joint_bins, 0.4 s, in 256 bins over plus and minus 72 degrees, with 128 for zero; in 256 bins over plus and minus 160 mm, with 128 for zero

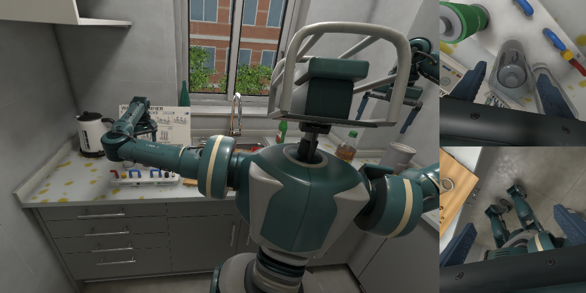R joints 162 53 -112 105 -39 114 -95, 281 -249 459, 0 0 -100, -48 -88 0, 110. L joints 89 93 -82 79 88 -96 -144, 339 634 168, 0 1 -100, -76 64 0, 72. Torso joints 384. Base. Camera -428 116 686, 85 17 -50, 24 -97 7

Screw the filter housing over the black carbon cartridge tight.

128 128 128 128 128 128 128 255 124 128 132 128 128 128 207 167 128 128 128 128
